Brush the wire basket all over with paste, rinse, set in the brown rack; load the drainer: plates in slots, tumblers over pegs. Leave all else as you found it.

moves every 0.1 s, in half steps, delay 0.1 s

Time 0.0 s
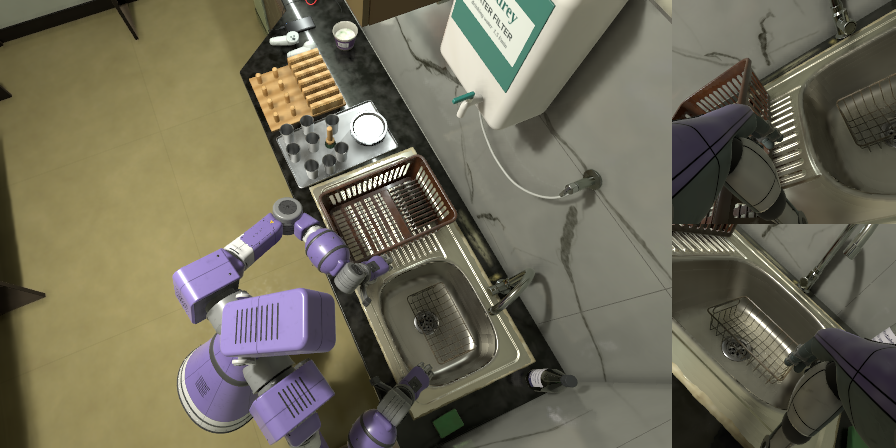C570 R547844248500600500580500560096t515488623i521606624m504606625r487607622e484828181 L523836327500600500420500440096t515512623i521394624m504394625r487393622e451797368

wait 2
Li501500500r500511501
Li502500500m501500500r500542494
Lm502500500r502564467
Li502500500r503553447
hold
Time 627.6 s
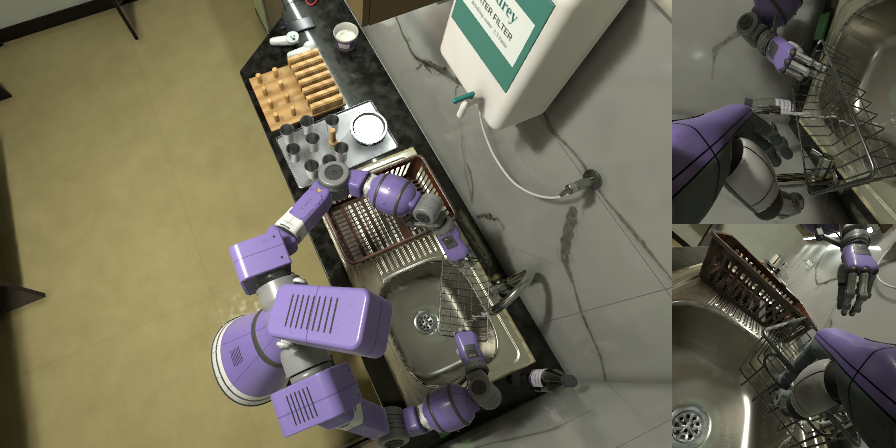C570 R589837281510594534479469593000t520548622i525554627m505540620r490544555e531826216 L589804338562578512477503597040t515480624i524426626m506426625r490460566e490776387

R546500527501484492500
R546484498499484492500
R552472480499484490500
R560474479503482490500
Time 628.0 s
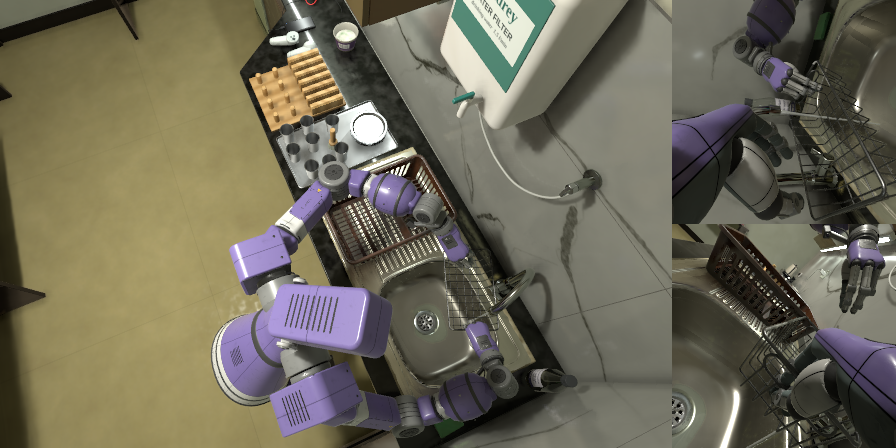C570 R599834282511593534466472590000t520548622i525554627m505540620r490544555e541818222 L589804338562578512477503597040t515480624i524426626m506426625r490460566e490776387

R565484490505480489500
R567490506504480487500 L500500500
R564494514504482487500
R546496512505486489500
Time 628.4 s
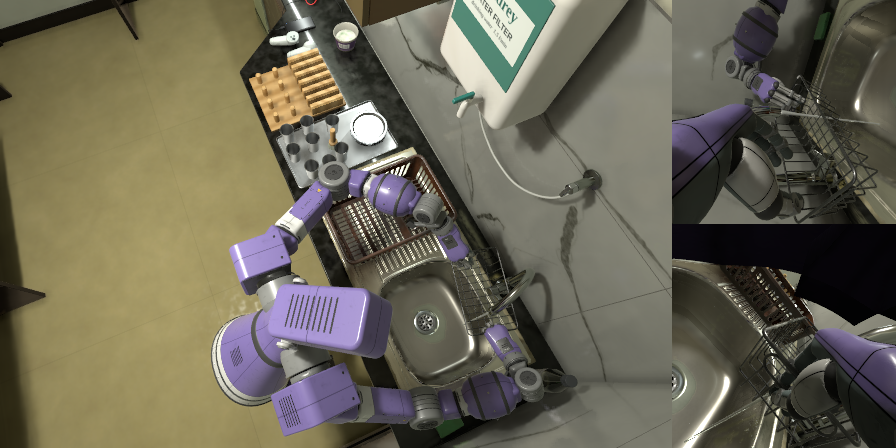C570 R613832283513591538451473583000t520548622i525554627m505540620r490544555e552801231 L589804338562578512477503597040t515480624i524426626m506426625r490460566e490776387

R527496509503492494500
R512500503
R504500501
hold
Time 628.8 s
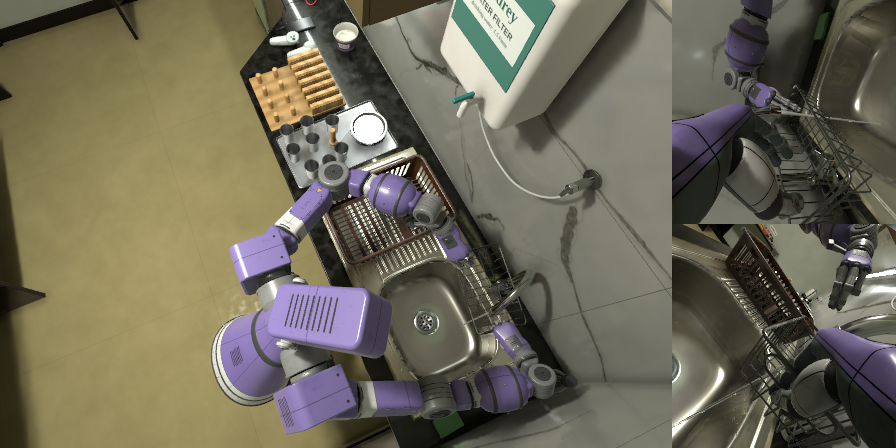C570 R617832284514591540447473580000t520548622i525554627m505540620r490544555e555793236 L589803338562578512477503597040t515480624i524426626m506426625r490460566e490776387

R500498500
hold
hold
hold
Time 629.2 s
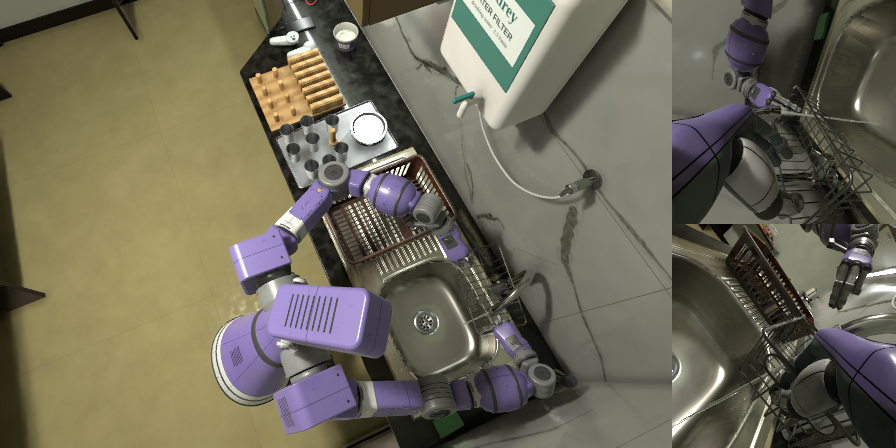C570 R617832284515591539447474581000t520548622i525554627m505540620r490544555e555793236 L589803338562578512477504597040t515480624i524426626m506426625r490460566e490776387

hold
Rm500498498
hold
hold
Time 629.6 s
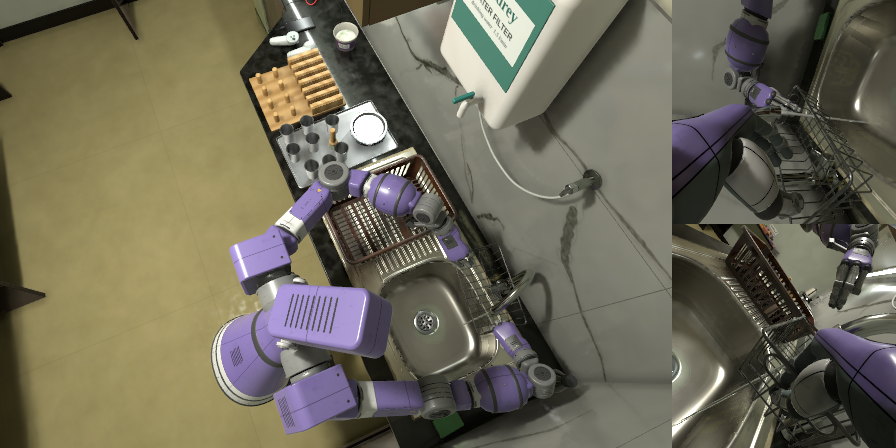C570 R617832284515591539447474581000t520548622i525554627m505540620r490544555e555793236 L589803338562578512477504597040t515480624i524426626m506426625r490460566e490776387

Rm500497498
hold
hold
hold
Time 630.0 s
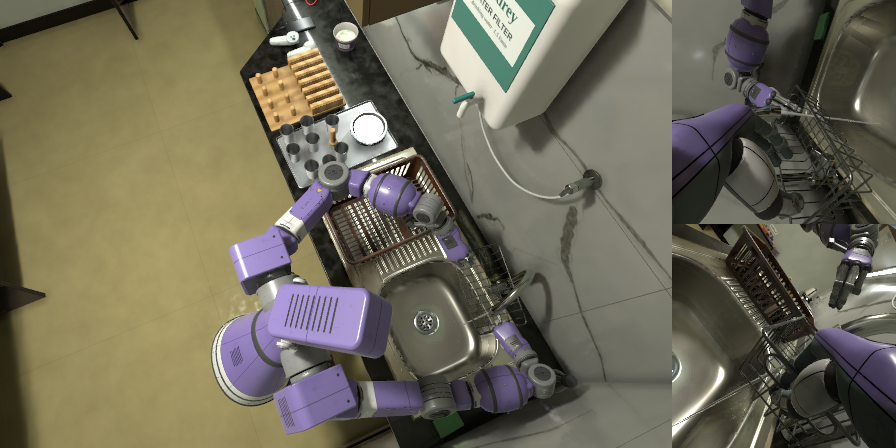C570 R617832284515591539447474581000t520548622i525554627m505540620r490544555e555793236 L589803338562578512477504597040t515480624i524426626m506426625r490460566e490776387

hold
hold
hold
hold
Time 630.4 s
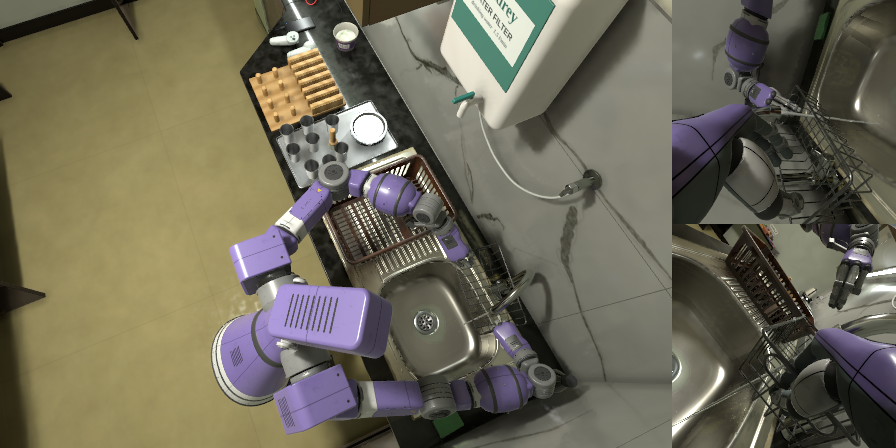C570 R617832284515591539447474581000t520548622i525554627m505540620r490544555e555793236 L589803338562578512477504597040t515480624i524426626m506426625r490460566e490776387

hold
Ri493474487
hold
hold
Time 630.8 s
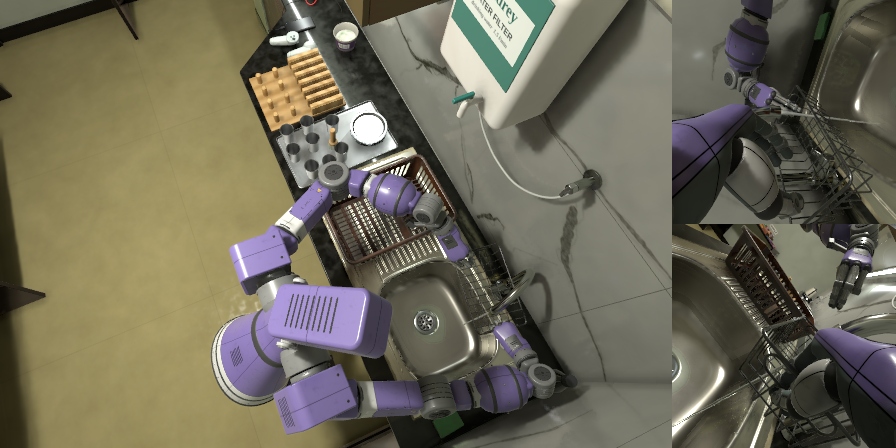C570 R617832284515591539447474581000t519548622i524554627m505540620r490544555e555793236 L589803338562578512477504597040t515480624i524426626m506426625r490460566e490776387

hold
hold
hold
hold
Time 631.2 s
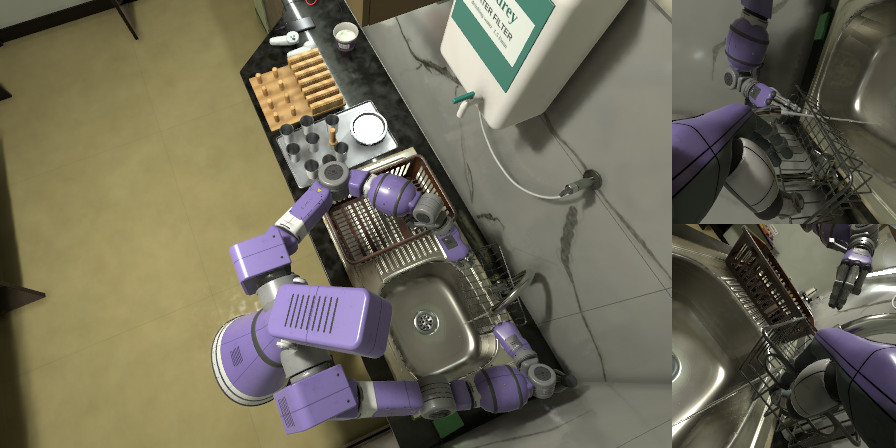C570 R617832284515591539447474581000t519548622i524554627m505540620r490544555e555793236 L589803338562578512477504597040t515480624i524426626m506426625r490460566e490776387

hold
hold
hold
hold
